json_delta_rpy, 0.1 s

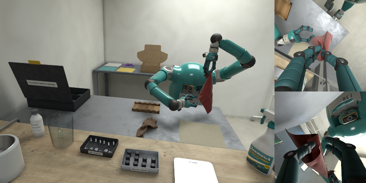R 445 -19 110, -76 65 -9, -63 -67 39, 26, tips 0 -22 146, 12 20 147, -12 21 146. L 421 54 314, 6 -5 -100, -55 83 -7, 0, tips 0 6 146, 12 -5 147, -12 -6 147. Base. Camera 1698 -242 621, -92 -15 -36, -17 98 3

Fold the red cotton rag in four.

{"right": {"position": {"x": 1.6, "y": 0.9, "z": 0.2}, "rotation": {"roll": -0.2, "pitch": 0.4, "yaw": 0.7}}}
